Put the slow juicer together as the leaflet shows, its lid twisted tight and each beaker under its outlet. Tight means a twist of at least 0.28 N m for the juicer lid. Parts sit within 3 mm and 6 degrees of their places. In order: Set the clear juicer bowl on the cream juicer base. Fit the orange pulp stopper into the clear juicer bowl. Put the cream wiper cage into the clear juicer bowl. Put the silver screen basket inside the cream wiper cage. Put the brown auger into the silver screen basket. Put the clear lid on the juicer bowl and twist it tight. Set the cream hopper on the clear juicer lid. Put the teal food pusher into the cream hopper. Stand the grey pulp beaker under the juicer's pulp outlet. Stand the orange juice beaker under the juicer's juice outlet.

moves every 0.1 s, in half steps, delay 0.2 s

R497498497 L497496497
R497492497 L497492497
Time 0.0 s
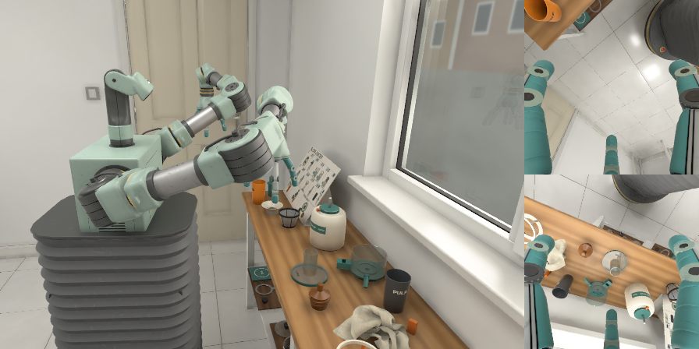C519 R508591490500600500494500600142t500418647i571541647m429541647e491549424 L441583641500600500506500400142t500582647i571459647m429459647e475539583

R497478497e501482501 L497478497e503484497
R497460497e501464501 L497460497e503464497
R497446497e501450501 L497444497e503450497
R497442497e500448503 L497442497e502448496
R497446497e500450503 L497444497e500450497
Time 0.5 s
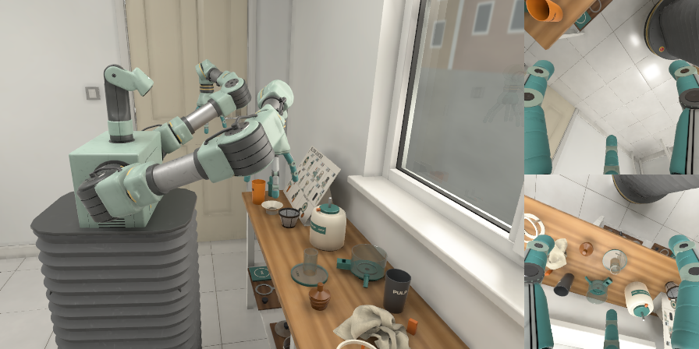C519 R508586490500600500494500600142t500418647i571541647m429541647e491545424 L441578641500600500506500400142t500582647i571459647m429459647e475536583

R499456499e503458503 L499454499e503458497
R499472499e504474502 L499472499e507472499
Le507490499
hold
hold
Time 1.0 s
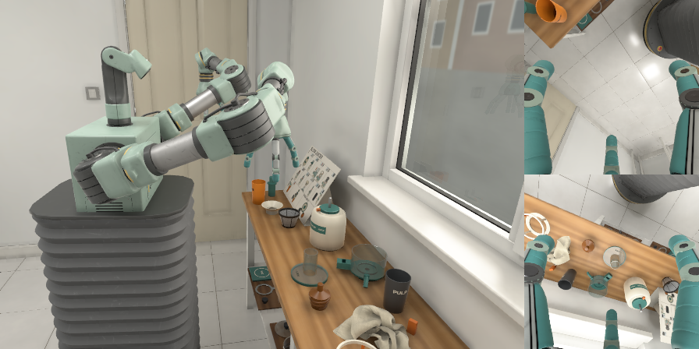C519 R508576490499600500494500600142t500418647i571541647m429541647e491534424 L441568641500600500506500400142t500582647i571459647m429459647e475524583

hold
hold
B501500501
B506503505
B515509513
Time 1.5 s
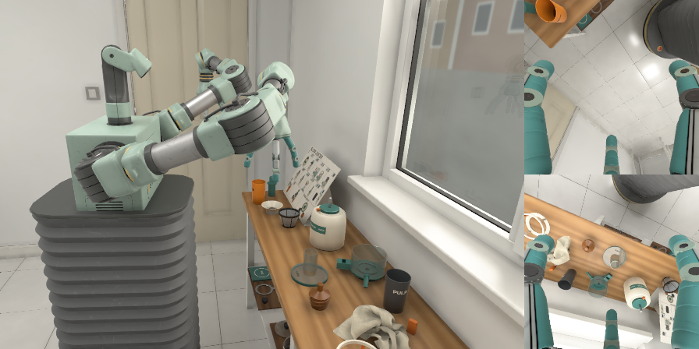C519 R508576490499600500494500600142t500418647i571541647m429541647e491534424 L441568641500600500506500400142t500582647i571459647m429459647e475524583

B525515522
B534520530
L507504510 B541525536
B545528539
R494496503 B546528541
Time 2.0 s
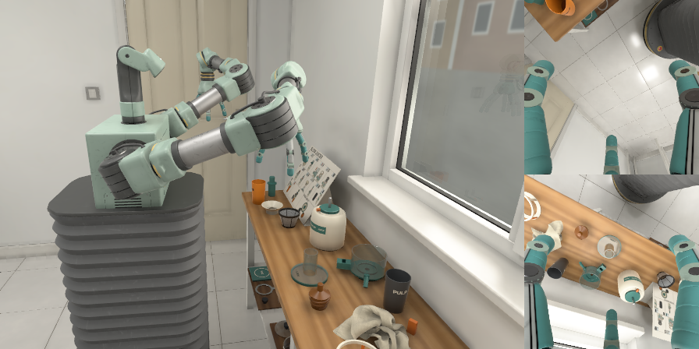C519 R517576502500600501488499599142t500418647i571541647m429541647e505534436 L441567649500600500512500401142t500582647i571459647m429459647e479524594

B545528541
B543526539
B538523534
B531519528
B522514520
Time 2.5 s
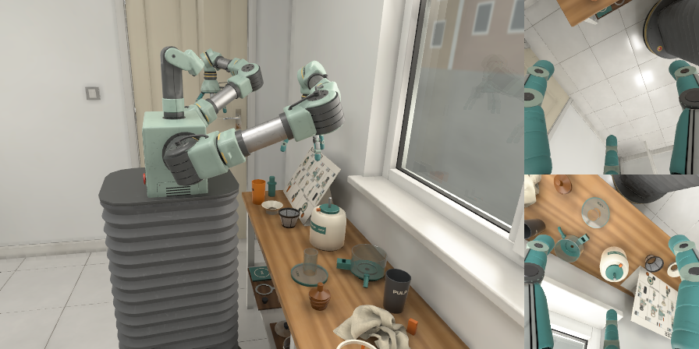C519 R539576543499600500471500596142t500418647i571541647m429541647e535534471 L441568675500600500529500404142t500582647i571459647m429459647e486524623

B513507511
hold
hold
hold
hold
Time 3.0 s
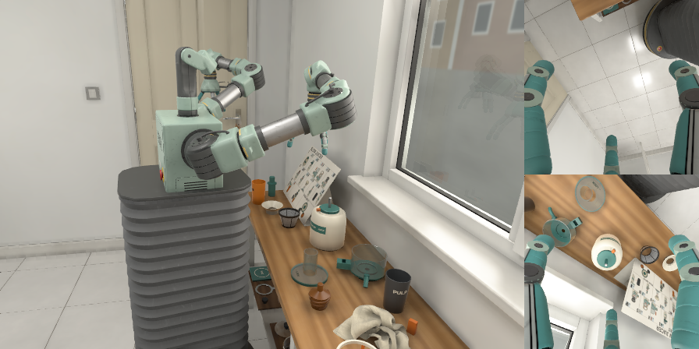C519 R545576556499600500467500594142t500418647i571541647m429541647e547534486 L439568683500600500533500406142t500582647i571459647m429459647e488524636

hold
hold
hold
hold
hold
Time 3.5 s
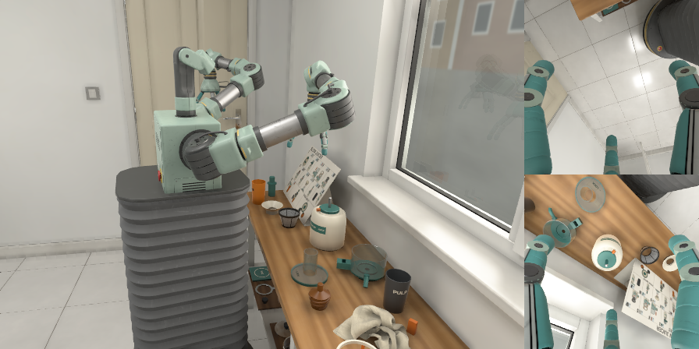C519 R545577556499600500467500594142t500418647i571541647m429541647e546534487 L440568683500600500533500406142t500582647i571459647m429459647e488524635

hold
hold
R513520490500498500500
R526542481
R542568469500494500500
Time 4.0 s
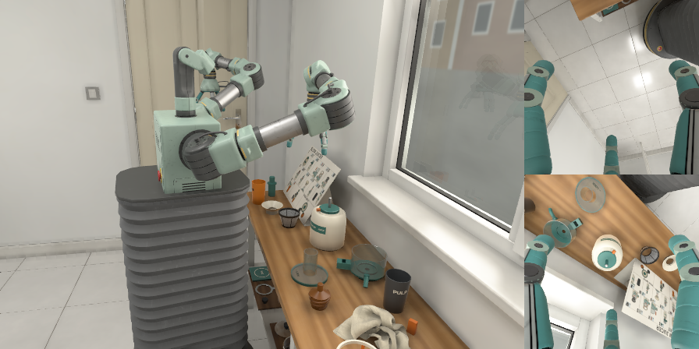C519 R545576555500600500467500594142t500418647i571541647m429541647e546534487 L439568682500600500533500406142t500582647i571459647m429459647e488524635

R551580463500492500500
R556590458500490500500
R558592459501488499500
R558592459501488499500
R556592460500486500500
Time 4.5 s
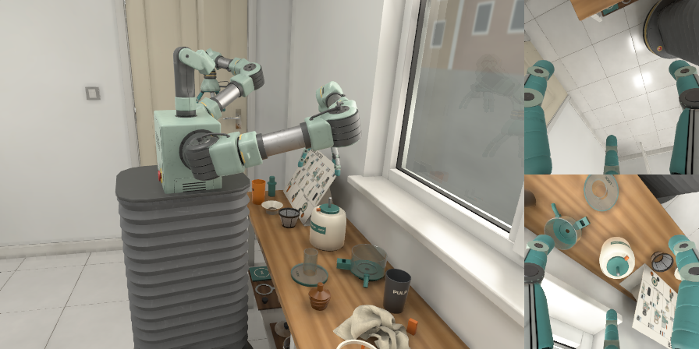C519 R556595548499600500461500592142t500418647i571541647m429541647e550544479 L439568682500600500533500406142t500582647i571459647m429459647e488524635

R556592460500486500500
R558592459500486497500
R558590459500486497500
R558590459500486500500
R556592460500486500500
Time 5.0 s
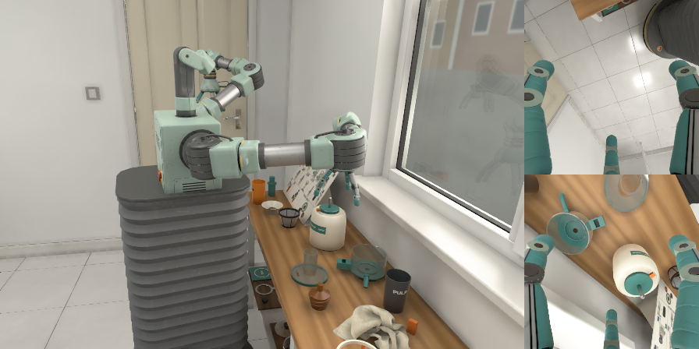C519 R569615540499600500452500588142t500418647i571541647m429541647e552558471 L439568682500600500533500406142t500582647i571459647m429459647e488524636

R556592460501486499500
R556592460500486497500
R556592460500488497500
R553592463499490499500
R550586466500492500500
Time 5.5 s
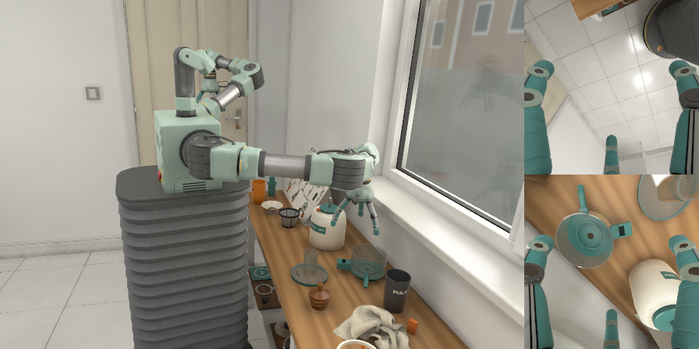C519 R585640530500600500441500581142t500418647i571541647m429541647e552571468 L439568682500600500533500406142t500582647i571459647m429459647e488524636

R539570474501494499500
R527552480501496499500
R512528489
hold
hold
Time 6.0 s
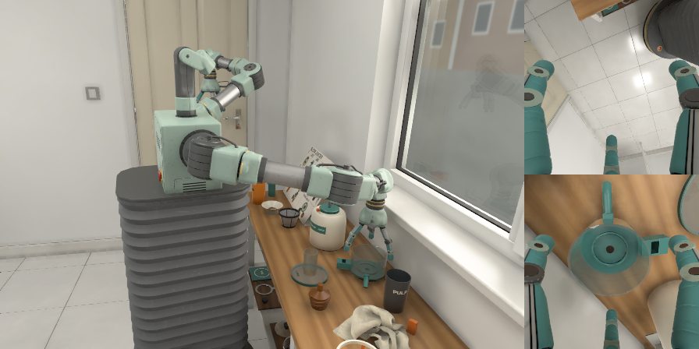C519 R595658523499600500437500577142t500418647i571541647m429541647e552581470 L439568682500600500533500406142t500582647i571459647m429459647e488524636

hold
hold
hold
R497494497
hold
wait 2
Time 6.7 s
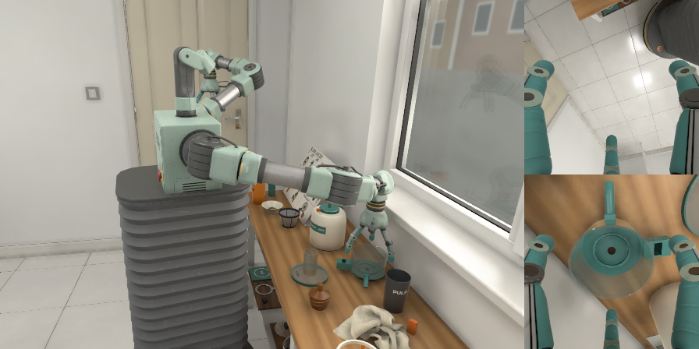C519 R595658523500600500436500577142t500418647i571541647m429541647e551582470 L439568682500600500533500406142t500582647i571459647m429459647e488524636

R497510503t500504500i497498500m503498500
R497524503t500512500i490494500m510494500
R497532503i490494500m510494500
R499528501t500510499i491495499m509495499
R497520500t500507500i491495500m509495500
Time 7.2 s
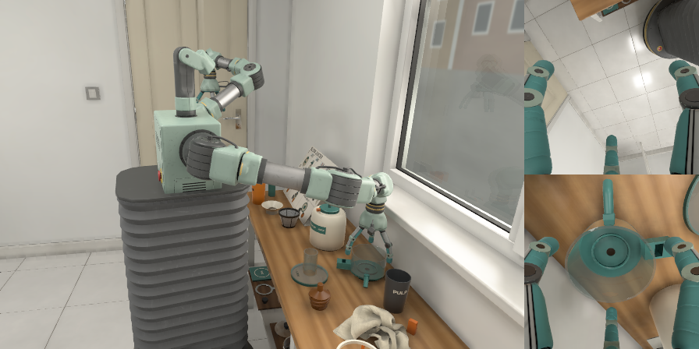C519 R595661524500600500437500577132t500426647i564537647m436537647e551584470 L439568682500600500533500406142t500582647i571459647m429459647e488524636

R497512497t500505500i490495500m510495500
Rt500499501i494497501m506497501
Rt500511503i480488501m521488501
Rt500525502i466480497m536479497
Rt500529501i462478495m540477495
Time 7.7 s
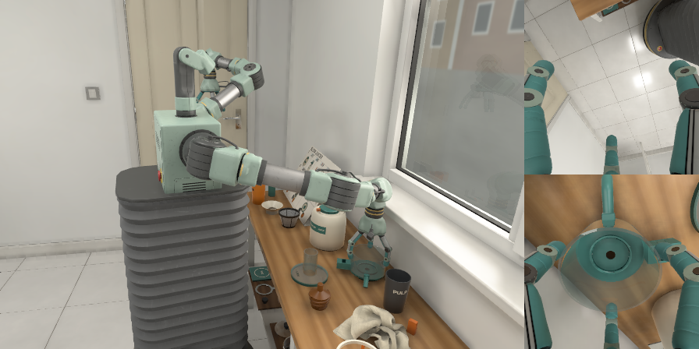C519 R595665524500600500437500577116t500432647i556532647m443533646e551586471 L439568682500600500533500406142t500582647i571459647m429459647e488524636

Rt500529500
hold
Rm538478495
R497490497i462479495
R496468498
R490436498500502500500
R479404501500506500500
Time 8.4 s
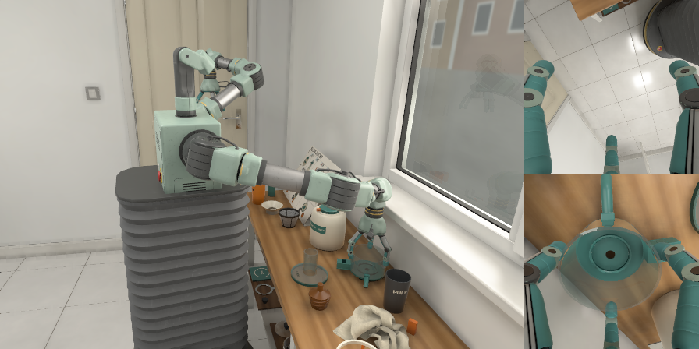C519 R595664524500600500436500577112t500433648i555531647m445531647e551586471 L439568682500600500533500406142t500582647i571459647m429459647e488524635

R464386506500508500500
R452380513500510500500
R446384521500512500500m538477495
R441390528500514500500
R441394539500516500500
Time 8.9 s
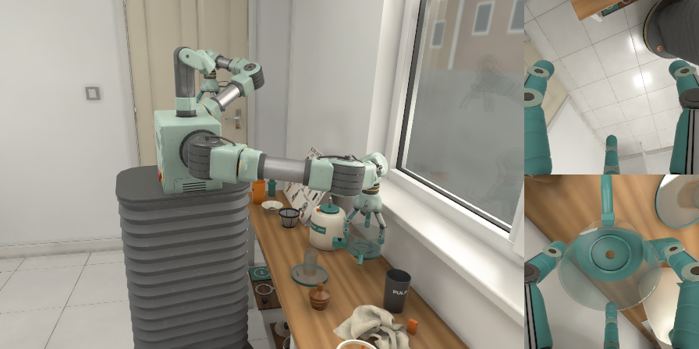C519 R588642526500600500441500581112t500433648i555531647m445531647e552574466 L439568682500600500533500406142t500582647i571459647m429459647e488524636

R441400551500516500500
R443406565499516501500
R447416578500516503500
R454428591501516501500
R460442601501514501500
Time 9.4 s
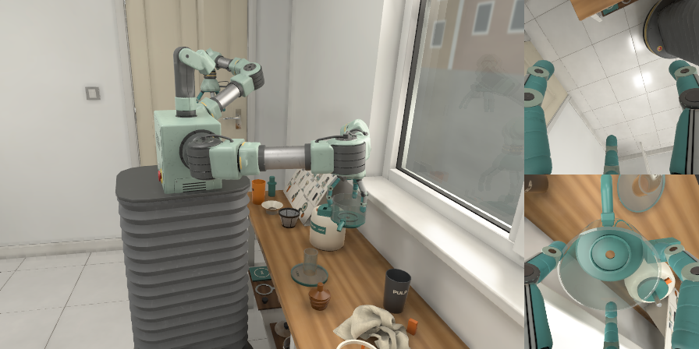C519 R575618537501600500452501588112t500433648i555531647m445531647e552561469 L439568682500600500533500406142t500582647i571459647m429459647e488524636

R472458610500514500500t500528500m538476495
R481472617500512500500
R490488611501510499500
R497502599501506499500
R501518568501504499500
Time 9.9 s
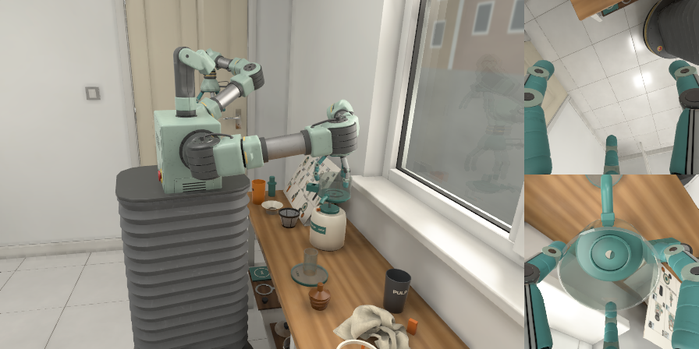C519 R567608563500600499463500593112t500433648i554531647m444531647e552553492 L439568682500600500533500406142t500582647i571459647m429459647e488524635

R502532534
R501530507
R500516497
Ri464478495
hold
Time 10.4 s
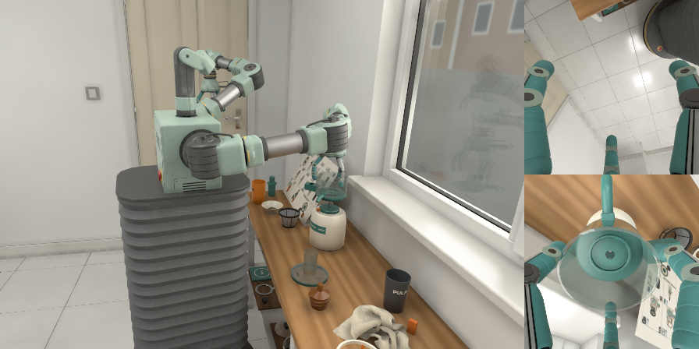C519 R568613576501600500465500594112t500433648i554531647m444531647e550557507 L439568682500600500533500406142t500582647i571459647m429459647e488524635

R496496498
hold
hold
R497496494
hold
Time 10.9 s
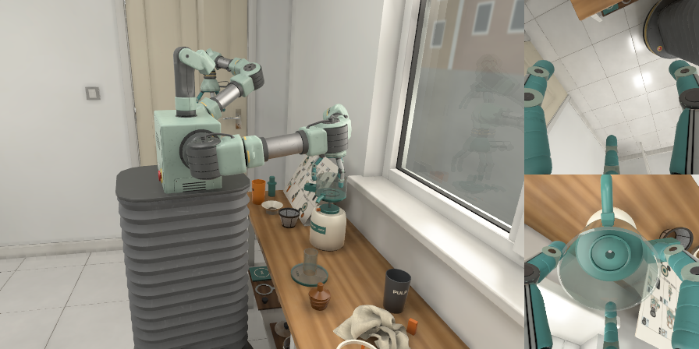C519 R568614576501600500465500594112t500433648i554530647m444531647e550557507 L439568683500600500533500406142t500582647i571459647m429459647e488524635

hold
hold
hold
R497504497501500501500
R499512499i464477495m538476495
R500516497
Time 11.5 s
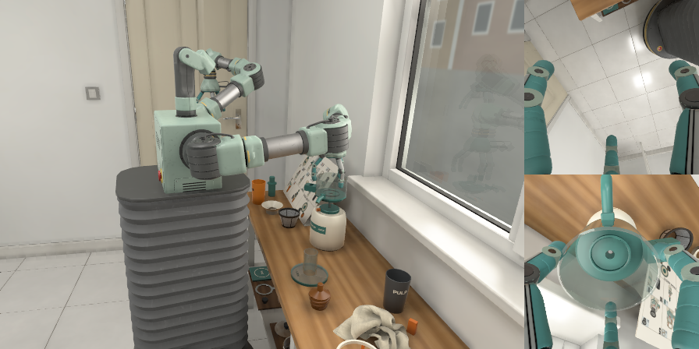C519 R568614575501600500465500594112t500433648i554530647m444531647e550557507 L439568683500600500533500406142t500582647i571459647m429459647e488524635

R500516497
R497526497
R496536496
R497536497
R499530496
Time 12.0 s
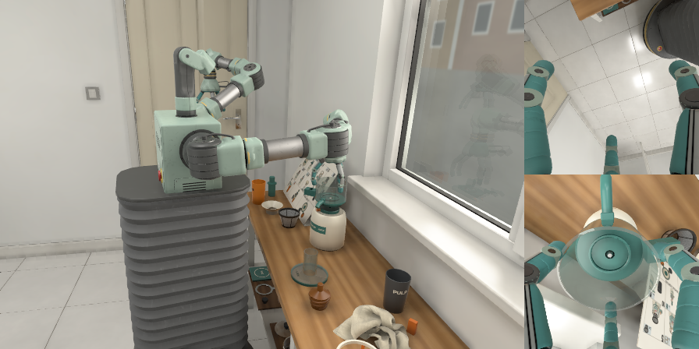C519 R568620576500600500465500594112t500432648i555530647m445530647e550561507 L439568682500600500533500406142t500582647i571459647m429459647e488524635

R499524496
R499520496
R497510497
R497502497m537475495
hold
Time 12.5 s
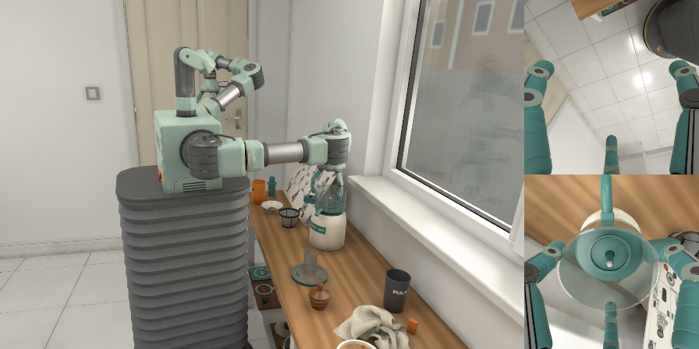C519 R568627576500600501465500594112t500432648i555530647m445530647e550566506 L439568682500600500533500406142t500582647i571459647m429459647e488524635

hold
R497498497t500514501i481488500m519487500
Rt500501500i501500500m501500500
Rt500499500i502501500m499501500
Rt500498500i502501500m498502500
Rt500497500i503502500m498502500
Rt500494500i507505500m494504500
Rt500492500i513508500m488508500
Rt500493500i511507500m490507500
Rt500495500
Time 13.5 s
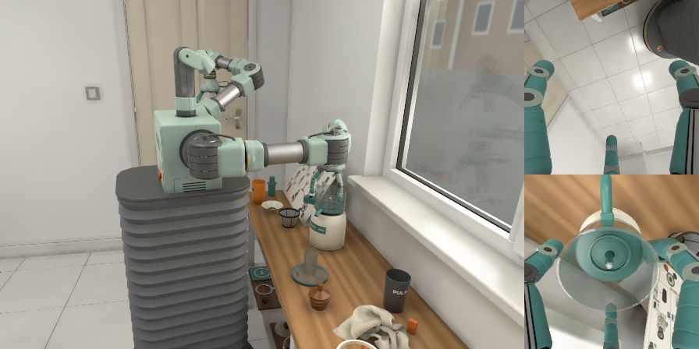C519 R568627576500600501465499594123t500427647i559533647m440533647e550566506 L439568682500600500533500406142t500582647i571459647m429459647e488524635

hold
Ri500501500
hold
hold
hold
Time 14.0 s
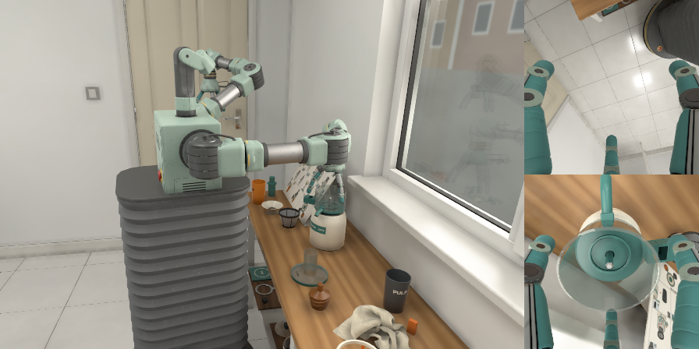C519 R568627576500600500465500594142t500419647i570540647m430540647e550566506 L439568682500600500533500406142t500582647i571459647m429459647e488524635

R499474496t500508500i494496500m507496500
R497454494t500511500i490495500m510494500
R492446477500498500500t500510499i491495499m509495499
R487456454500496500500t500508499i492496499m509495499
R482466423500492500500t500506499i491495499m509495499
R479474399500490500500t500506500i490494500m510494500
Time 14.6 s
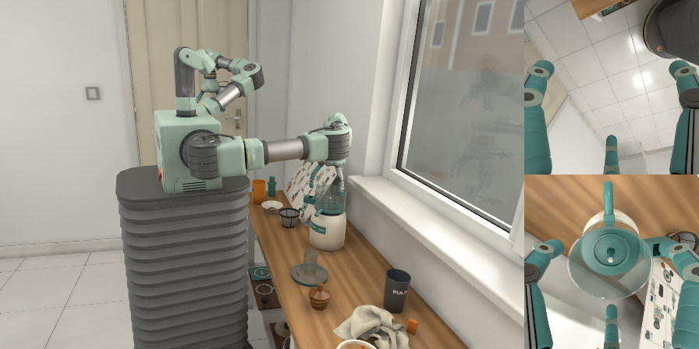C519 R567620573500600500464500593123t500430647i560535647m440534647e551562505 L439568683500600500533500406142t500582647i571459647m429459647e488524635

R478482383500486500500t500506500i490494500m511494500
R478488378499484501500t500507500i489494500m511494500
R481494378499482501500t500508500i490494500m511494500
R485500379499480501500t500508500i490494500m511494500
R491504379499480501500t500508500i490494500m510494500
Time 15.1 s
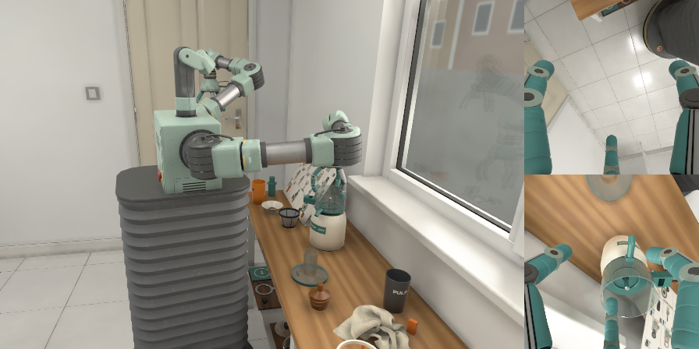C519 R563616549500600500455500589093t500440646i546527647m456526646e553559481 L439568682500600500533500406142t500582647i571459647m429459647e488524635

R495508378499478501500t500509500i490494500m510494500
R498512378499476501500t500509500i490494500m509495500
R500516378500476500500t500512500i496497500m504498500
R505520380500476500500t500512500i495497500m504498500
R510524380500476500500t500512500
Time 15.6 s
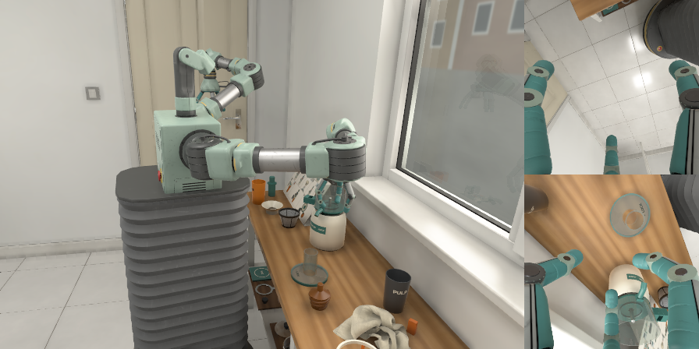C519 R561618520500600500439500579062t500454647i531518647m470518646e548559454 L439568682500600500533500406142t500582647i571459647m429459647e488524636

R517528384499474501500t500502500i493496499m506496499
R520532387499474501500t500510497i483491494m516491494
R527538392500474500500t500503499i497499499m502498499
R531544393499476499500t500510497i492496497m507496497
R540548399499476499500t500498502i509505503m491505503
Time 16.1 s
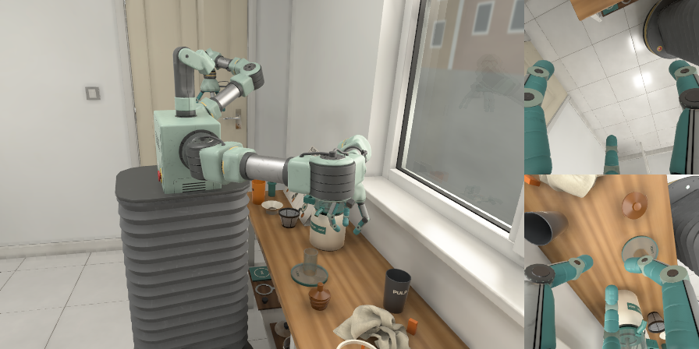C519 R565625492499600500424499565036t500468645i520512644m480512644e536562430 L439568682500600500533500406142t500582647i571459647m429459647e488524635

R544552404499476499500
R551556408500476500500t500496502
R556560414500476500500
R563564421499478499500
R567568428499480499500
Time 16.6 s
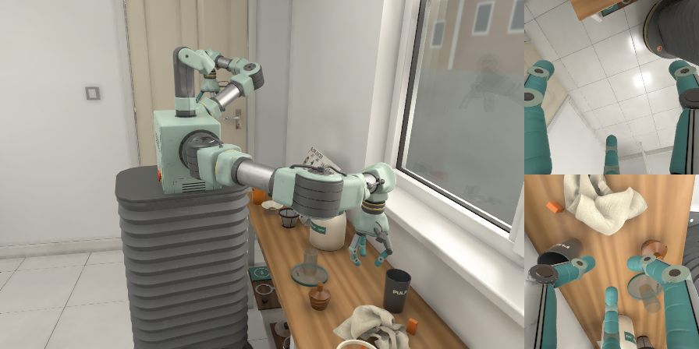C519 R576638469499600500413499549046t500468647i527516646m473515646e527567419 L439568682500600500533500406142t500582647i571459647m429459647e488524635

R571572435499482499500
R574572444499482499500
R572568454499484499500
R565560466500488497500
R553550483500492497500
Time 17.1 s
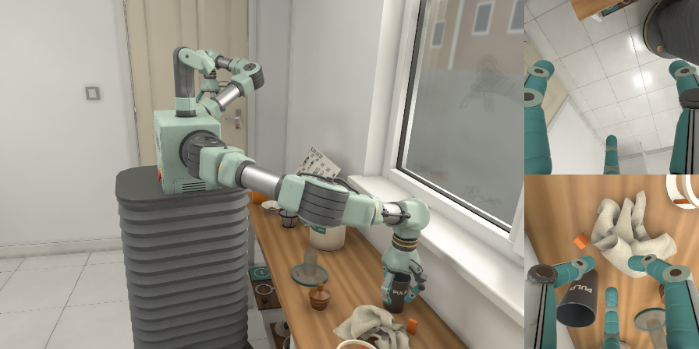C519 R593655453499600500406499534047t500468647i527516647m473516646e531574424 L439568682500600500533500406142t500582647i571459647m429459647e488524635

R538542497500494497500
R525528506
R514518509
R507506507
hold
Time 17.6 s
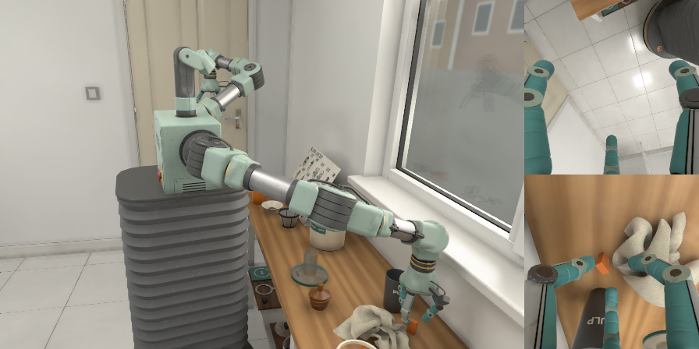C519 R604667450500600500404500529047t500468647i527516647m473516646e539582436 L439568682500600500533500406142t500582647i571459647m429459647e488524635

hold
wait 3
R496496504
R497494506
hold
hold
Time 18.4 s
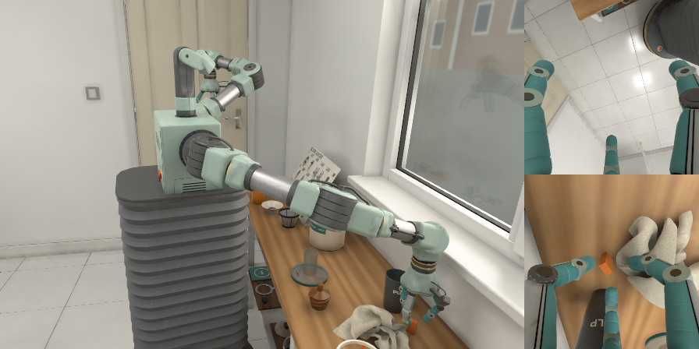C519 R605667451500600500404500529047t500468647i527516647m473516646e540583437 L439568682500600500533500406142t500582647i571459647m429459647e488524635

R497498500
hold
R497506500t500505500i496498500m504498500
R497518500
R496528501t500505500i496497500
R497530500t500505500i496497500m504498500
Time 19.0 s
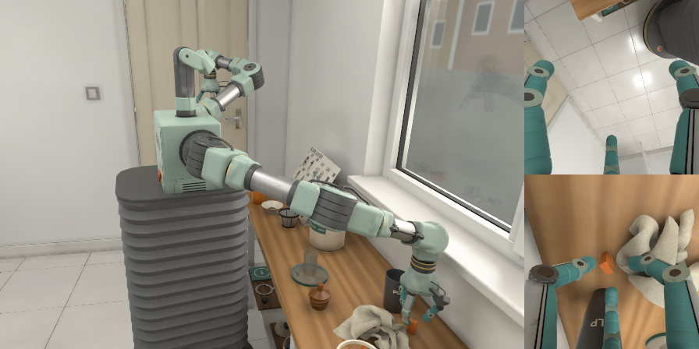C519 R605668451500600500404500529044t500471647i526515647m474515646e540583438 L439568682500600500533500406142t500582647i571459647m429459647e488524635

R497524500t500505500i496497500m504498500
R499514501t500505500i496498500
Rt500505500i496498500m504498500
Rt500505500i496498500m504498500
Rt500505500i496498500m504498500
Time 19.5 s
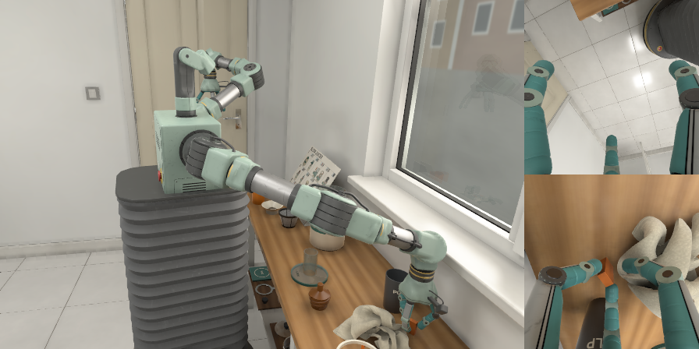C519 R605674451500600500404500529030t500478647i520511647m479512646e541587440 L439568682500600500533500406142t500582647i571459647m429459647e488524635

Rt500501500i496498500m499500500
R497498500t500499500i496498500m499500500
Ri496497500
Ri496497500
Ri495497500
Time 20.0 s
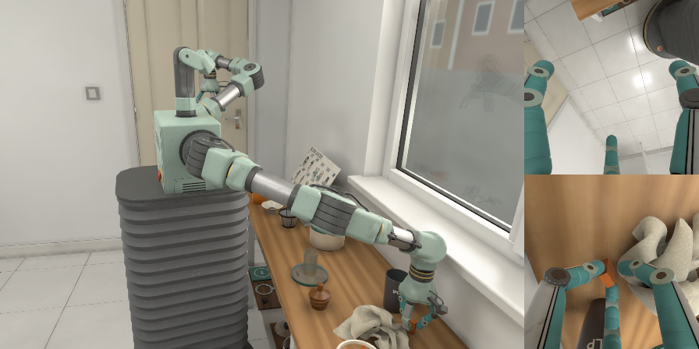C519 R605675451500600500404500529023t500481647i515509647m480512647e541588441 L439568682500600500533500406142t500582647i571459647m429459647e488524635

Ri495498500
Ri495498500
Ri495497500
R497492500i495497500
R496474501t500503499i498498498m502498499
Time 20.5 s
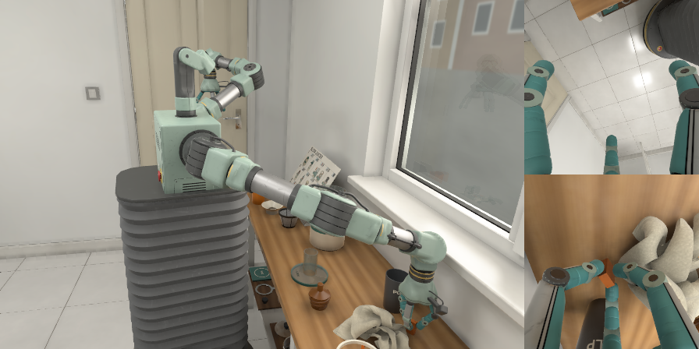C519 R605675451500600500404500529019t500480647i508505647m480512647e541588441 L439568682500600500533500406142t500582647i571459647m429459647e488524635

R493450501t500507498i495497496m507495497
R483422511500504500500t500510496i492495494m511493495
R471402522501510499500t500509496i491495494m512493495
R457394533501514499500i493496496m511492495
R447396542503516500500i495497497e476440457
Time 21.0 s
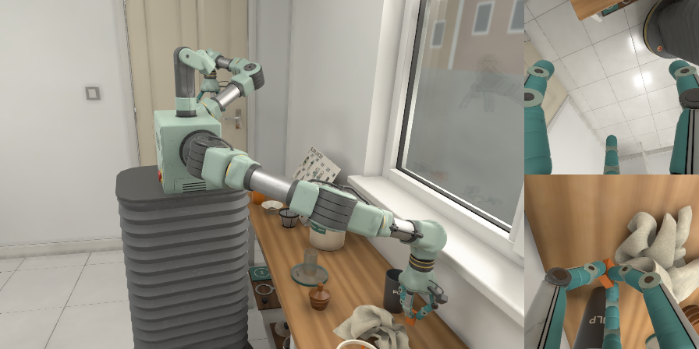C519 R604665452500600500405500530011t500483646i503501644m483512646e539583437 L440568682500600500533500406142t500582647i571459647m429459647e488524635

R441402551504518499500i497498498m508491495
R439406555504520499500t500508496i498499499m508490495
R436410558504520499500
R435414562504522499500i498500499m507489495
R432418567504524499500
